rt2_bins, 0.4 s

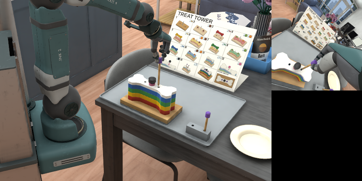R 463 171 249, -1 0 -100, 93 36 -1, 4, tips 15 34 124, 15 61 125, 7 44 63. Base. Camera -29 -864 834, 30 79 -54, 94 -35 2

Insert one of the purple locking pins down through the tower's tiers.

0 128 128 117 128 128 128 255 128 128 128 128 128 128 128 128 128 128 128 128
